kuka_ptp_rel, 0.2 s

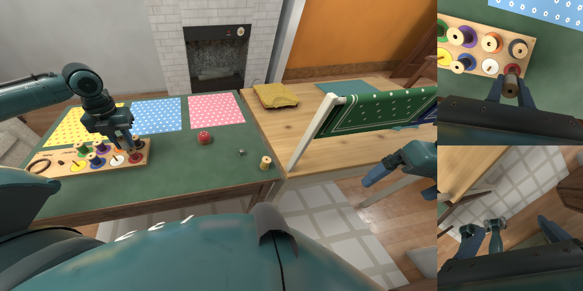R joints -28 119 22 121 109 -70 40, 369 -326 917, 0 0 -100, 0 -100 0, 110. L joints 71 86 -72 116 88 -89 55, 359 402 870, 0 0 -100, 42 -91 0, 28. Torso joints 316. Base. Head 15 48. Camera 105 20 1242, 65 17 -74, 26 -97 0

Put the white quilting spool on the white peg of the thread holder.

R: PTP_REL {A1 -0.05, A2 0.03, A3 0.02, A4 -0.04, A5 0.02, A6 0.02, A7 -0.02}
L: PTP_REL {A1 -1.48, A2 4.80, A3 -0.48, A4 -0.66, A5 0.62, A6 2.48, A7 -5.21}
L: GRIP(22.3)
